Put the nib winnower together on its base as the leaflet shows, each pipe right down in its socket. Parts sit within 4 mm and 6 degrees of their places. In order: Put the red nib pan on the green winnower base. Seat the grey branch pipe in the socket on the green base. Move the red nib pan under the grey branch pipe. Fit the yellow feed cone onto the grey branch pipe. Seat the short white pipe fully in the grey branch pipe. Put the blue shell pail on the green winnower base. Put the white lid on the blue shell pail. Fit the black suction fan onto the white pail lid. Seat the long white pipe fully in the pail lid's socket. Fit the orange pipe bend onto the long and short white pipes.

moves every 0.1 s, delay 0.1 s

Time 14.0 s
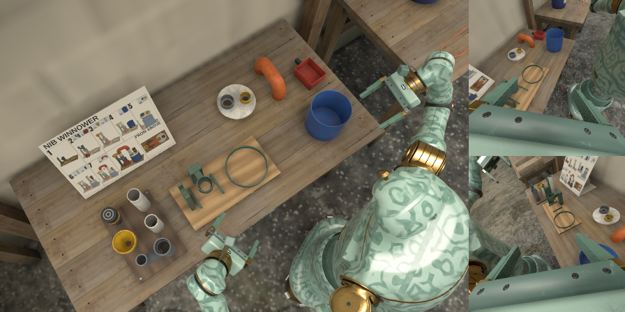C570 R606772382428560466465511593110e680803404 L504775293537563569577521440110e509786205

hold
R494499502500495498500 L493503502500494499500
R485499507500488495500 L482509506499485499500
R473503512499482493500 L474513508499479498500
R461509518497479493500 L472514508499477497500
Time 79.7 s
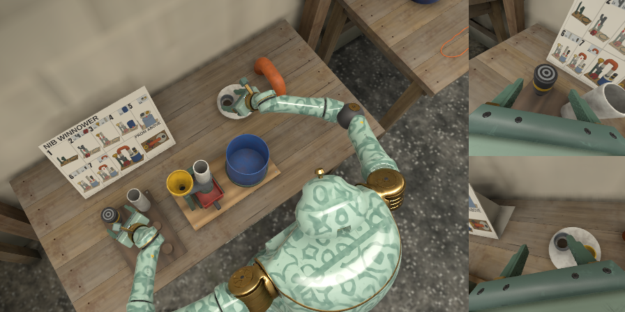C570 R497844431439569540555500584076e600802392 L397844311432560542553500585091e441786220

R503520515501500501500
R502511506
R501505502500501500503
hold
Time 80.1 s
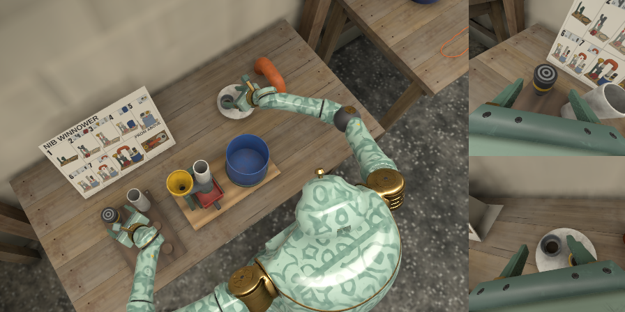C570 R499853439439568540555500584077e598805391 L397844311432560542553500585091e441786220

R500500500500500500500
hold
hold
hold
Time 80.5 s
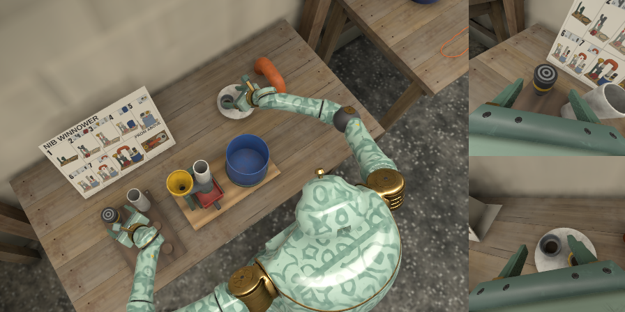C570 R499854439439568540555500584079e598805391 L397844311432560542553500585091e441786220

hold
R498511502
R495523504
R494528505500499499500
R494525506
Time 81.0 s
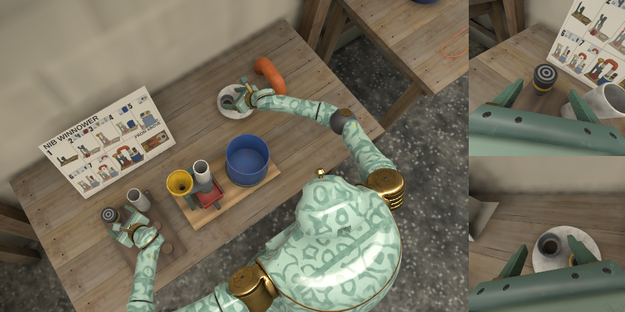C570 R497860441439569540555500584079e595806389 L397844311432560542553500585091e441786220

R494521505
R494518504
R495514503
R497509502
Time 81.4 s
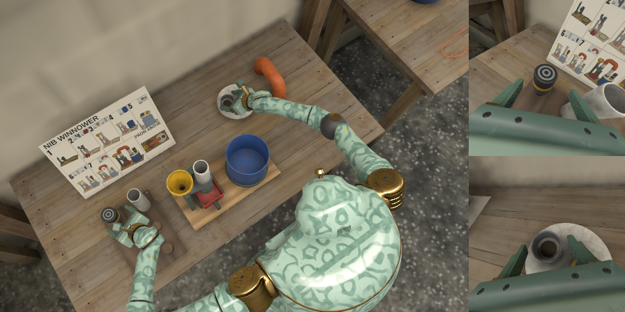C570 R494870443439569539554500584079e586809385 L397844311432560542553500585091e441786220

hold
R500500500
hold
R500499500501500500463
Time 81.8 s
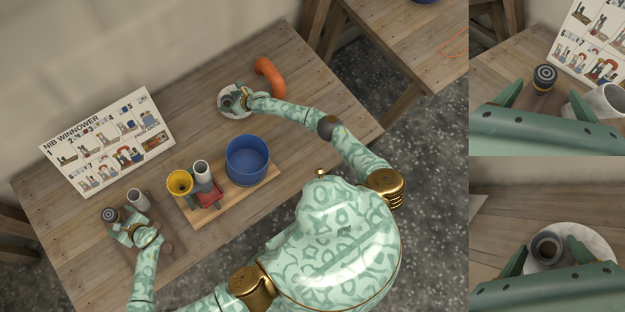C570 R494871443439569539554500584079e584809384 L397844311432560542553500585091e441786220

hold
hold
hold
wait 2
R500487499 L492507503
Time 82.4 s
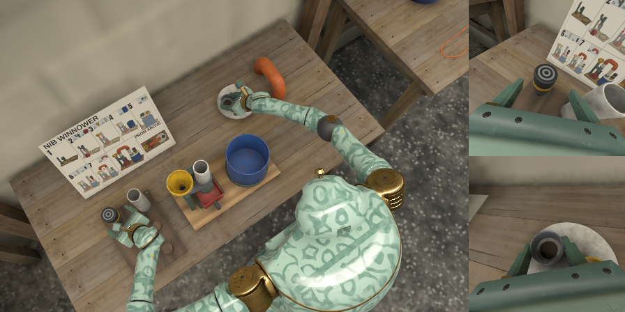C570 R494871443439569540554499584059e585809384 L397844311432560542553500585091e441786220

R501473498 L484515506
R501462495500499500500 L482517508499500501500
R501455490500497500500 L483515508
R502450484500496500500 L485513507
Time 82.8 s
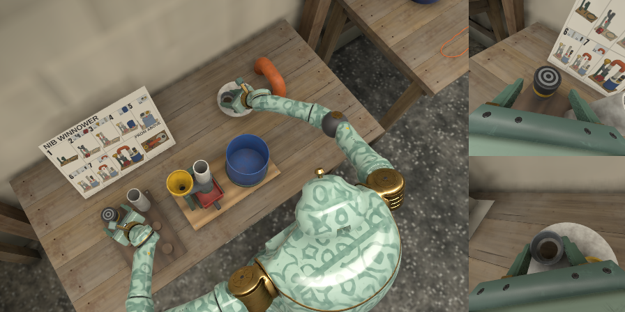C570 R494862442439569540554499584059e589806388 L391850314432560542553501585091e440790224

R504449478499496500500 L488511507500500500486
R505451471500495500500 L491508505
R505454465500495500500 L494504503500500500464
R505459459500495500500 L497501501
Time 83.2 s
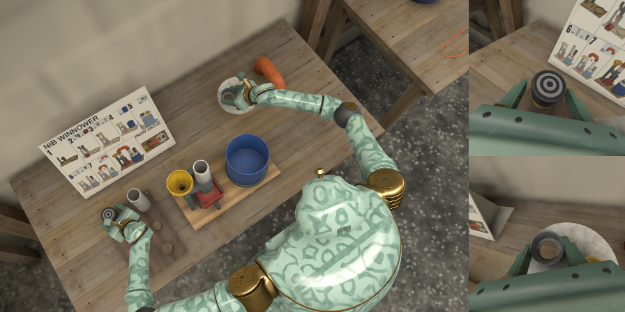C570 R495841433437569536549499587059e599799393 L386855317432560542553501585077e440794229

R506463455500494500500 L500500500
R507469451499494500500
R507474448499494500500
R507480445500494500500
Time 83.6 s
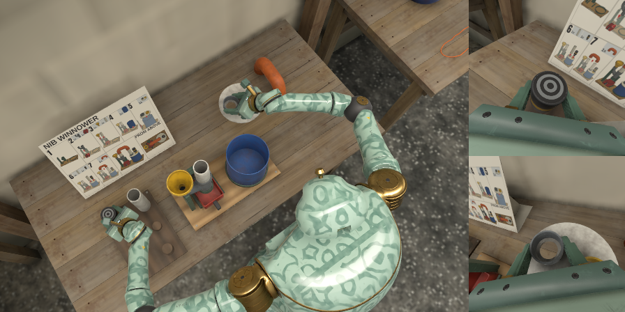C570 R498825415434568532543500590059e606794396 L385855317432560542553501585056e439795230

R508484444500494499500
R508489443500494499500
R508494442499494500500
R508499443499493500500e492506498
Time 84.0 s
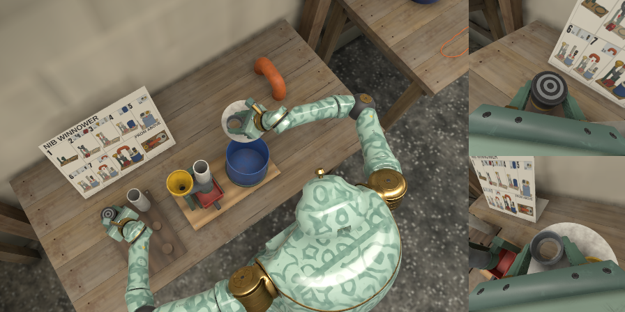C570 R501818391432568526535499594059e607791396 L385855317432560542553501585056e439795230

R507504447500492500500
R505510459500493500500
R504514471500495500500
R502515484500497500500
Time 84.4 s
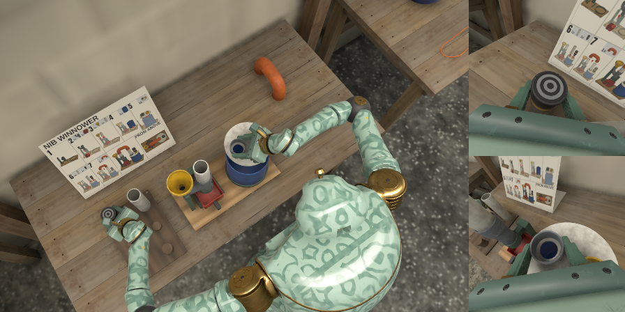C570 R503820369429568519526500597059e603795395 L385855317432560542553501585056e439795230

R501514493
R501510497500499499500 L500500500
R501504499
R500501500
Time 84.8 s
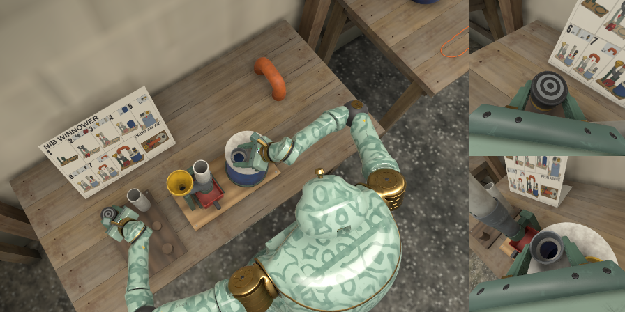C570 R504826365429568517523500597059e603799394 L385855317432560542553501585056e439795230

hold
hold
hold
R500500500501500500500
R500502500502500500500
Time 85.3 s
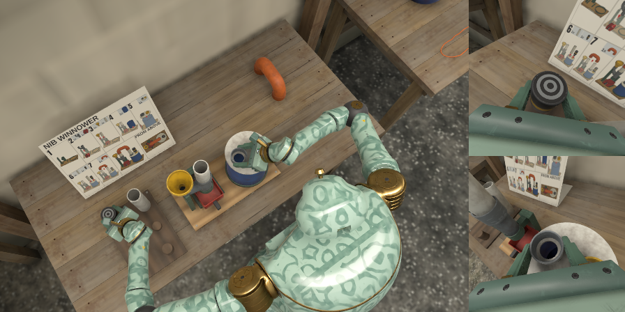C570 R504826365429568517523500597059e603799394 L385855317432560542553501585056e439795230

R500504501502500500500
R501505501
R501505500
R501505499
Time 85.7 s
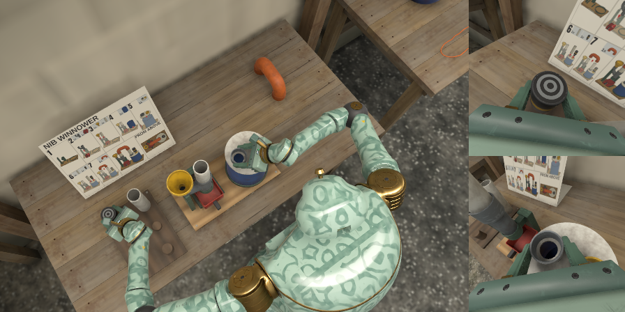C570 R504829365429568518523498597059e604801393 L385855317432560542553501585056e439795230

R500505499
R500504500
R500503500
R501503499
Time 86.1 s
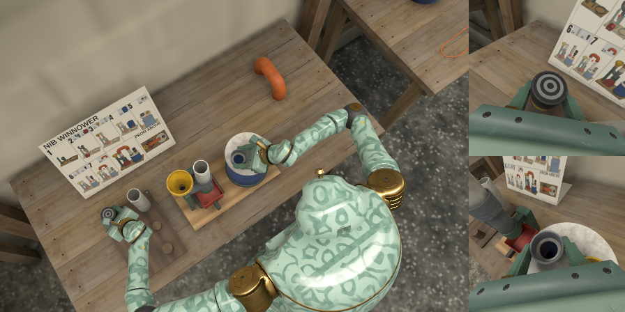C570 R504831365429568518523498597059e604802393 L385855317432560542553501585056e439795230

R501503499
R500505499
R500507500
R501509500
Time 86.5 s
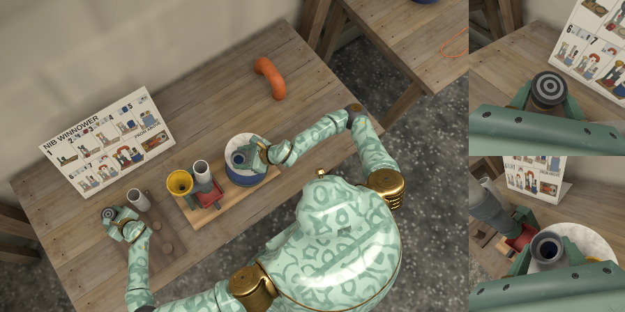C570 R504831365429568518523499597059e604802393 L385855317432560542553501585056e439795230

R500511499
R500499500500500499500
hold
hold
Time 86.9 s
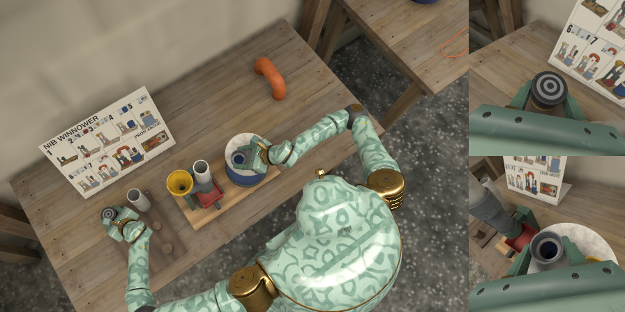C570 R504831365428568518523499597059e604802393 L385855317432560542553501585056e439795230

hold
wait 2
R500500499501500500500
R500501498502500500500
R501502497
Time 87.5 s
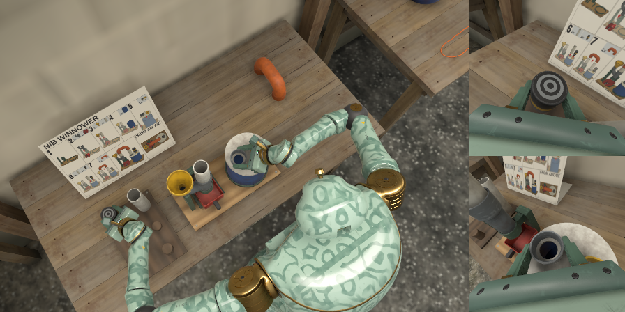C570 R504831365428567518523498597059e604803392 L385855317432560542553501585056e439795230

R501505498501500500500
R500507499
R501510500
R501512499
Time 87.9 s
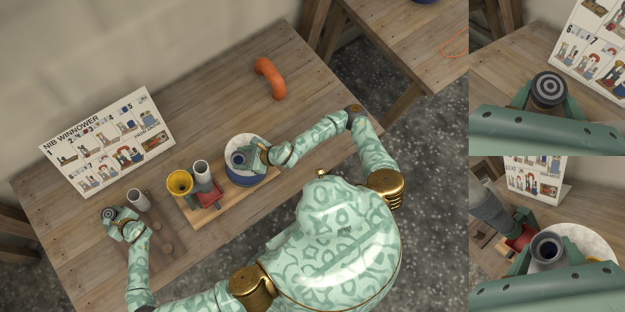C570 R504831365427566519523498597059e605803392 L385855317432560542553501585056e439795230

R501514499
R501516498
hold
R500500500500500499500
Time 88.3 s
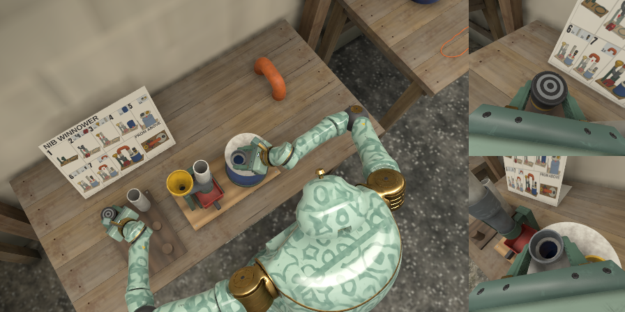C570 R504832365426565519523498597059e605804392 L385855317432560542553501585056e439795230

R500500499501500498500
hold
hold
hold
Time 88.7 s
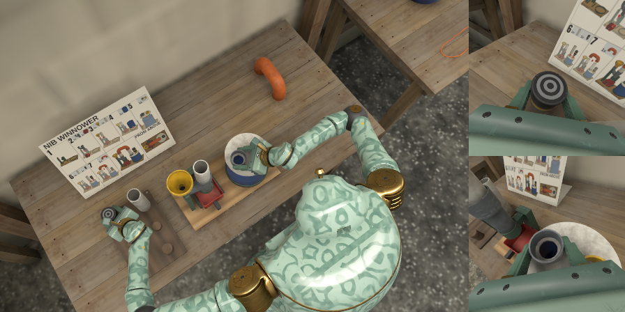C570 R504832365427566519523497597059e605804392 L385855317432560542553501585056e439795230

hold
R500499500
hold
hold
hold
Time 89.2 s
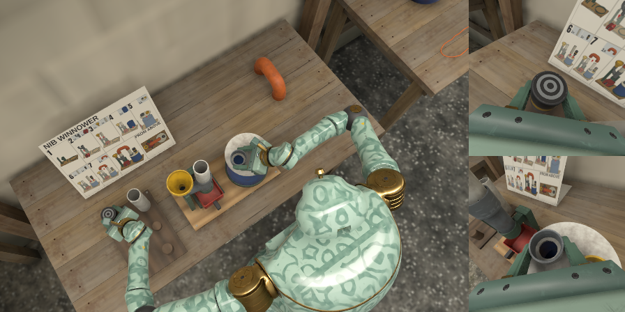C570 R504832365427566519523497597059e604804392 L385855317432560542553501585056e439795230

R500500499500500501512
hold
hold
hold
R501499500500500499500
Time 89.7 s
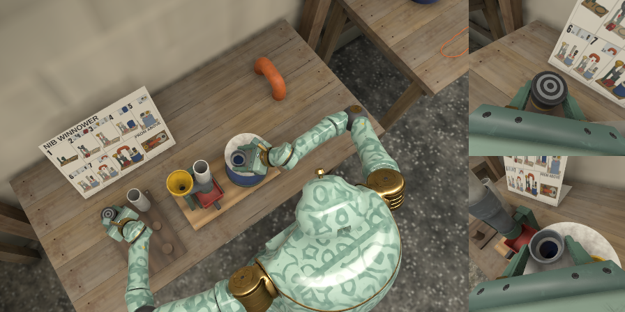C570 R504832365427565519523497597071e605804392 L385855317432560542553501585056e439795230

R501494500500500498500
R500488499
R500484499
R501484499
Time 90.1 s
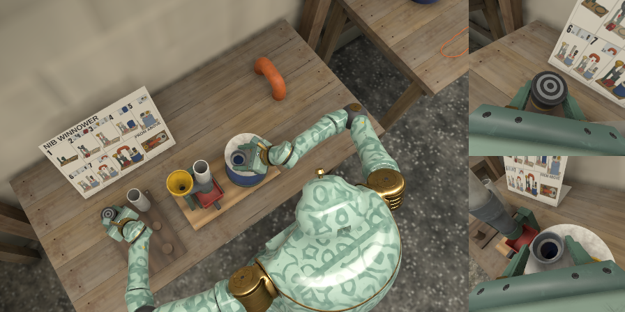C570 R504828365428567519523497597071e603801393 L385855317432560542553501585056e439795230

R501486499
R500490499
R500495500
R500498500
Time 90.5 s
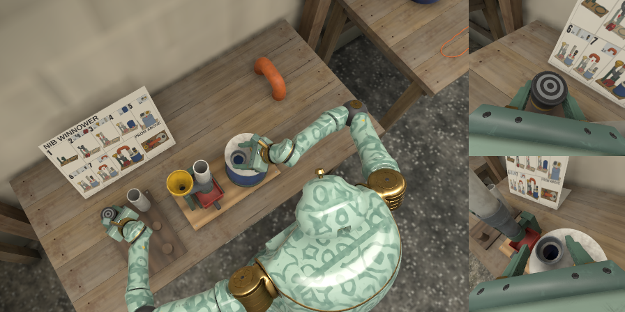C570 R504824365428566519523497597071e602798394 L385855317432560542553501585056e439795230

hold
R500500500500500500470
hold
hold
hold
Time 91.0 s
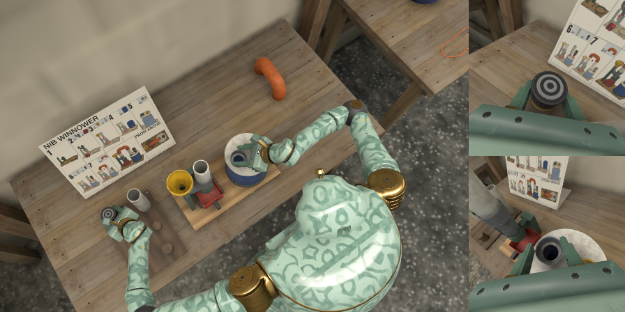C570 R504824365428567519523497597041e602798394 L385855317432560542553501585056e439795230

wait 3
R500503500
R500505500
R501506499
R501505499
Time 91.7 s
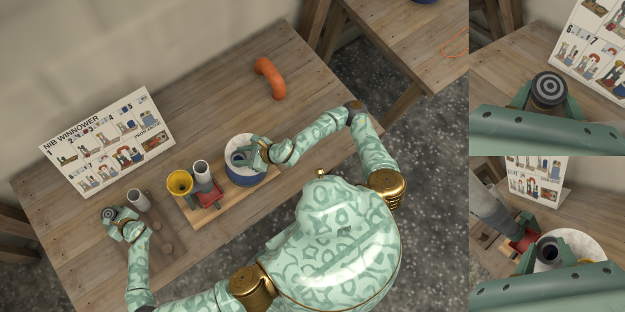C570 R504825365428567519523497597041e603799394 L385855317432560542553501585056e439795230

R500505500
R500506500
R500508500
R500509500
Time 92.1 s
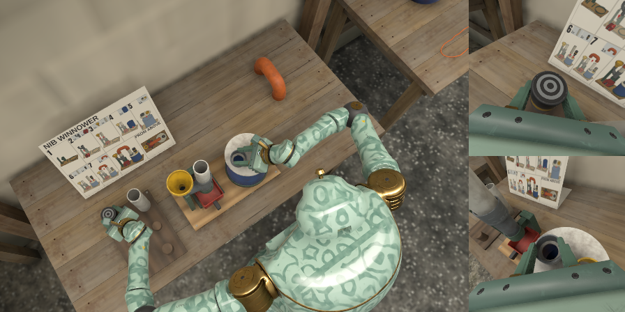C570 R504826365427566519523498597041e603800393 L385855317432560542553501585056e439795230

R500510500
R500512500
R500513500
R500515500
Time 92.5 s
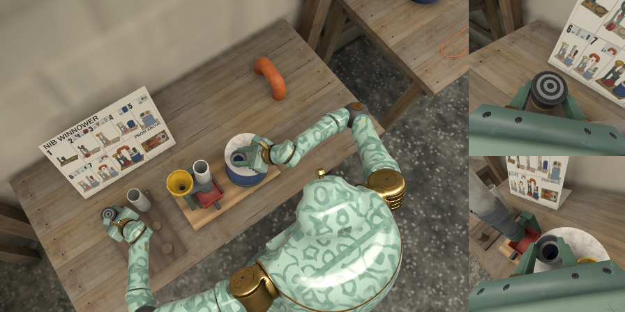C570 R504826365426564519523498597041e604801393 L385855317432560542553501585056e439795230

R500516500
R500517500
R500519500
R499501501500500500500 L499501501
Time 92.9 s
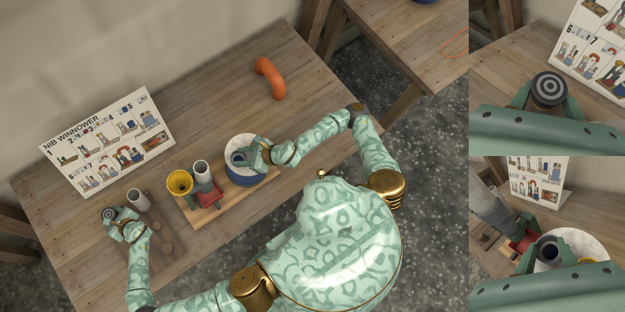C570 R504826365425563519523498597041e605801393 L385855317432560542553501585056e439795230

hold
hold
hold
hold
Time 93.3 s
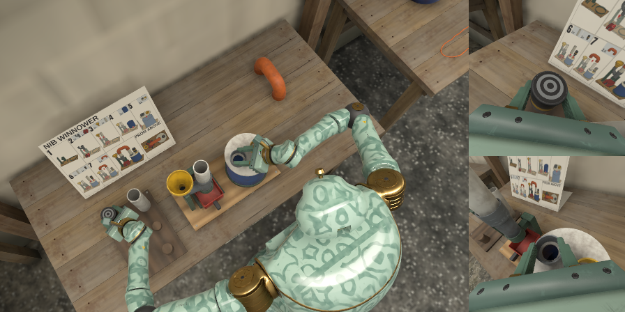C570 R504826365425563519523498597041e605801393 L385855317432560542553501585056e439795230

hold
hold
R500499500 L500499500
R503489499 L500488500
R507477500 L500474500
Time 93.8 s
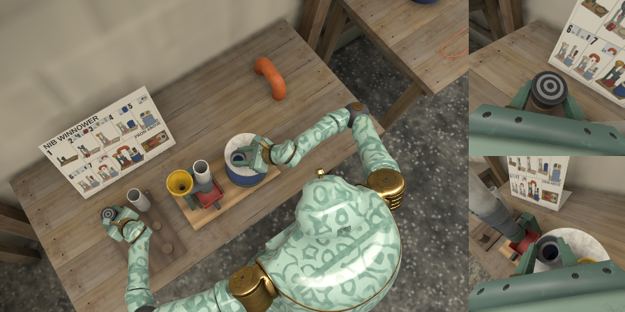C570 R504825365425564519523498597041e605801393 L385855317432561542553501585056e439795230

R511474507500502500500 L501464500
R513479517500505500500 L502461501500501500500
R515488531499508500500 L504457506500504500500
R518496543499511500500 L508453511500506500500
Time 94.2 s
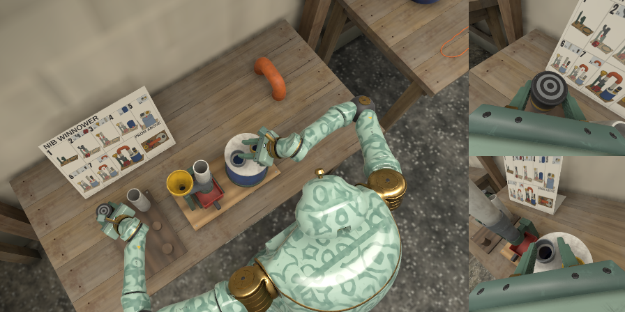C570 R508816370426563523528498596041e608794396 L385840318433561542554501584056e439789227

R523501551499513501500 L513448516500508501500
R527503553499514501500 L518447520500510501500
R530505552499515501500 L523448523501511500500
R532505551500515501500 L529451525501512500500
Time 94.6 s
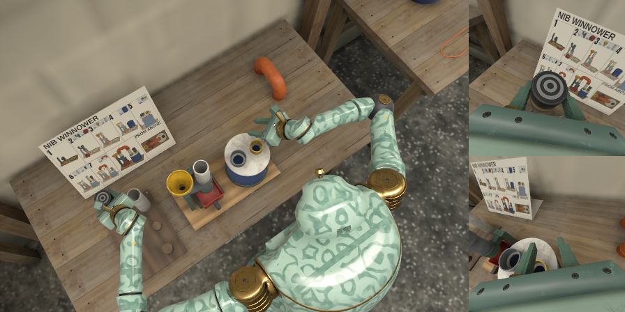C570 R519816392431564536546500589041e622792395 L392818325439561551565502576056e438783226

R535505549500516501500 L535455527500512500500
R538506546499516500500 L539459528500512500500
R541505544499516500500 L543464529501512500500
R543506541500517501500 L546468528501512500500
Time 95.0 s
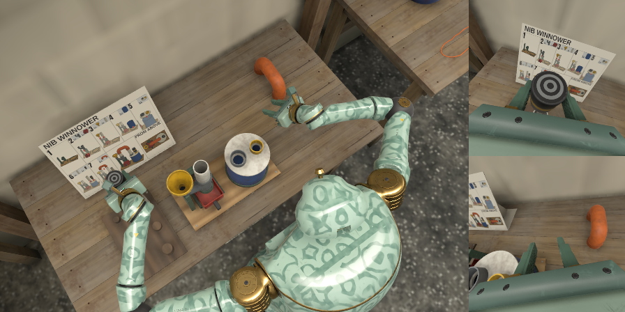C570 R537819415443563552568502573041e641789391 L409798339450561562579501562056e435781235

R546506537500517501500 L549472528500512500500e495495529
R549506534499517501500 L551475528500511500500e495494531
R549505530499516501500 L554480528500511500500
R546506525500514500500 L555484527500512500500
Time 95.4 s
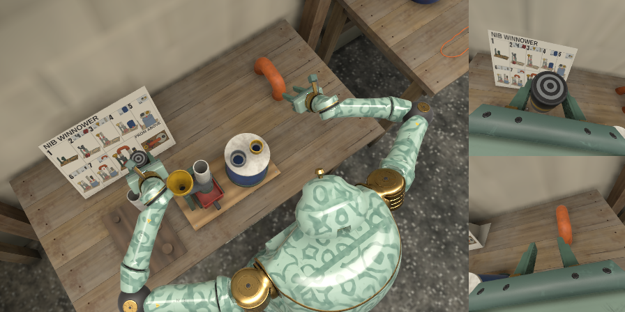C570 R556822428454563563583504556041e651786386 L429788350460561569587501549056e434780244

R534503517500510500500 L556486526500512500500
R521502509500506500500 L557489526501511500500
R510501504500504500500 L558493525501511500500
R504500501 L558496524500512499500
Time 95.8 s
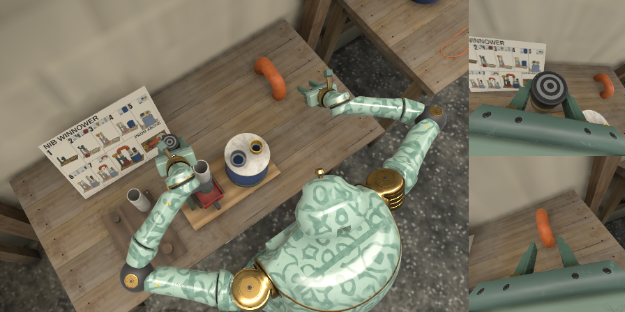C570 R569823435463563568590504544041e659783381 L456782363474560575595501532056e435777266

L559498523500513500500
L559501521500512500500
L559504520500512500500
L560508518500513499500
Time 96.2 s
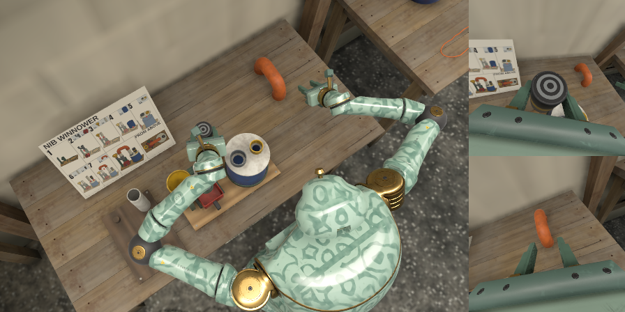C570 R569823435464563569590504544041e659783381 L482783373488561579599501514056e440776283

L560512516501514499500
L559516513501515500500
L556521509500516500500
L552526506500516499500
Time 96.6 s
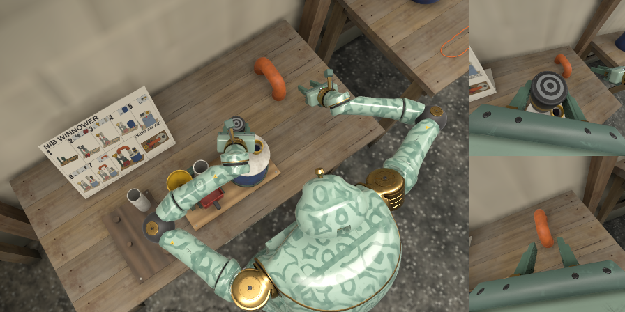C570 R569823435464563569590504544041e659783381 L508790379506561579600501492056e449781297

L540528503501513499500
L527528500501509500500
L514524498500506500500e506523499
L507518498
